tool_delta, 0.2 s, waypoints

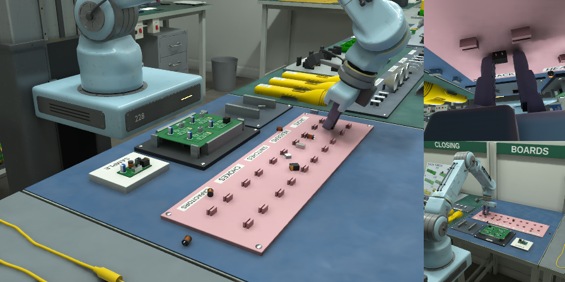R 241 303 844, -29 93 20, -54 1 -84, 20. Base. Camera 319, 0 38 92, 100 0 0

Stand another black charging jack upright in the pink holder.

R499500500500504500508
